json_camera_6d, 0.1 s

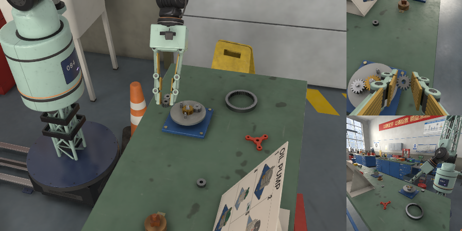R -25 -61 1356, -6 99 8, -99 -8 15, 32. Camera 952, -5 -75 -66
{"arm": {"position": [-0.025, -0.061, 1.356], "rotation": [-0.151, 0.070, -0.986, -0.986, -0.075, 0.146], "gripper": 0.032}}

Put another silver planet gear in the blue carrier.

{"arm": {"position": [0.019, -0.051, 1.328], "rotation": [-0.177, 0.052, -0.983, -0.981, -0.084, 0.172], "gripper": 0.020}}
